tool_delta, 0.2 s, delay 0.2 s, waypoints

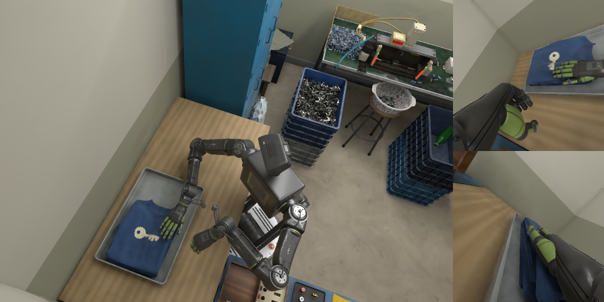R -127 1668 539, -20 90 -38, -42 -43 -80, 30, tips 56 103 75, 26 143 97, 4 154 102, -18 145 98, -40 123 85. L 19 1455 407, 5 100 1, 95 -5 31, 30, tips 15 -24 124, 21 -70 126, 4 -69 125, -13 -70 122, -28 -72 109. Base. Camera 2490, 8 84 53, 100 -9 0

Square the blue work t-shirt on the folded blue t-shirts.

R500496509501500501499i500499501m500500500r500500500 L500501500500500500501t500500500i500500500m500499500r500500500l500501500 B500500500
